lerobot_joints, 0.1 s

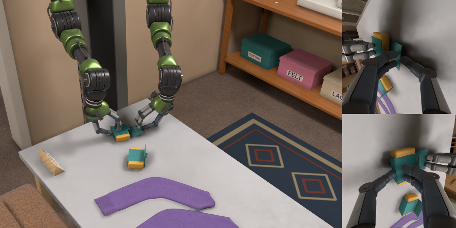R joints -9 22 62 -11 -85 -83, 580 -91 37, -3 49 -87, -6 87 49, 13, tips 0 -16 146, 12 14 146, -12 14 146. L joints -10 20 58 6 -77 -78, 569 24 23, 4 -72 -69, -5 69 -72, 4, tips 0 11 146, 12 -10 147, -12 -10 147. Torso joints 710. Base. Camera 1815 -321 981, -77 29 -57, 33 94 4
{"right_j1.pos": -9.4, "right_j2.pos": 21.8, "right_j3.pos": 62.2, "right_j4.pos": -10.9, "right_j5.pos": -85.1, "right_j6.pos": -83.2, "right_grip.pos": 10, "right_thumb_x.pos": 0.0, "right_thumb_y.pos": -15.6, "right_thumb_z.pos": 145.8, "right_index_x.pos": 11.5, "right_index_y.pos": 14.1, "right_index_z.pos": 146.2, "right_middle_x.pos": -11.5, "right_middle_y.pos": 13.9, "right_middle_z.pos": 146.1, "left_j1.pos": -9.7, "left_j2.pos": 20.2, "left_j3.pos": 58.0, "left_j4.pos": 6.3, "left_j5.pos": -77.3, "left_j6.pos": -78.1, "left_grip.pos": 3, "left_thumb_x.pos": 0.0, "left_thumb_y.pos": 11.5, "left_thumb_z.pos": 145.6, "left_index_x.pos": 11.5, "left_index_y.pos": -9.9, "left_index_z.pos": 146.5, "left_middle_x.pos": -11.5, "left_middle_y.pos": -10.0, "left_middle_z.pos": 146.6, "t1.pos": 710.4, "forward.pos": 0.0, "left.pos": 0.0, "turn_left.pos": 0.0}

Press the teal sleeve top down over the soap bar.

{"right_j1.pos": -9.5, "right_j2.pos": 21.9, "right_j3.pos": 61.6, "right_j4.pos": -11.1, "right_j5.pos": -84.7, "right_j6.pos": -82.9, "right_grip.pos": 7, "right_thumb_x.pos": 0.0, "right_thumb_y.pos": -15.2, "right_thumb_z.pos": 145.8, "right_index_x.pos": 11.5, "right_index_y.pos": 10.5, "right_index_z.pos": 145.6, "right_middle_x.pos": -11.5, "right_middle_y.pos": 10.9, "right_middle_z.pos": 145.6, "left_j1.pos": -9.4, "left_j2.pos": 19.4, "left_j3.pos": 60.8, "left_j4.pos": 8.5, "left_j5.pos": -78.4, "left_j6.pos": -78.7, "left_grip.pos": 4, "left_thumb_x.pos": 0.0, "left_thumb_y.pos": 11.5, "left_thumb_z.pos": 145.1, "left_index_x.pos": 11.5, "left_index_y.pos": -10.2, "left_index_z.pos": 146.6, "left_middle_x.pos": -11.5, "left_middle_y.pos": -10.3, "left_middle_z.pos": 146.7, "t1.pos": 710.2, "forward.pos": 0.2, "left.pos": 0.1, "turn_left.pos": 0.0}
